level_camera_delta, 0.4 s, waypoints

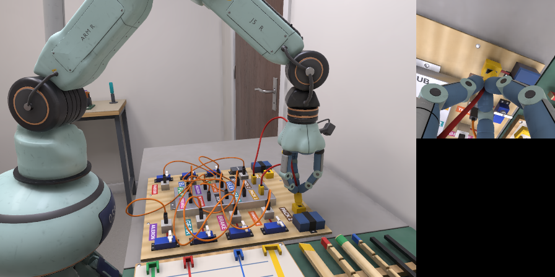R 188 298 546, 0 100 0, 2 0 -100, 3, tips 0 -11 147, 6 4 147, -9 5 147. Base. Camera 367, -1 31 95, 100 4 0

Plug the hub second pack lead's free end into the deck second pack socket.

R502504497500500500509t500501499i513508503m500500500 B500500500
